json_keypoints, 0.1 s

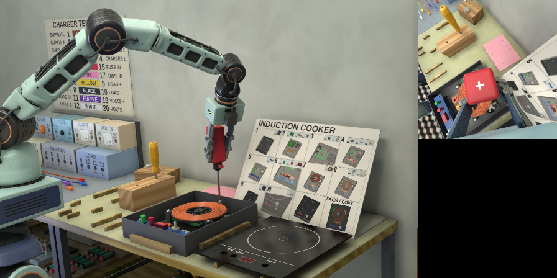R 532 -262 198, 14 38 -91, 94 -34 0, 41. Base. Camera -723 -1419 613, 71 67 -21, 67 -74 -7
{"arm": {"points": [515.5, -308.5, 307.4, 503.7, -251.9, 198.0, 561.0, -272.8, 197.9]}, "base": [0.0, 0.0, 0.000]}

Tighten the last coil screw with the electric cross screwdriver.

{"arm": {"points": [515.0, -308.8, 306.6, 509.9, -254.3, 197.2, 554.8, -270.8, 197.3]}}
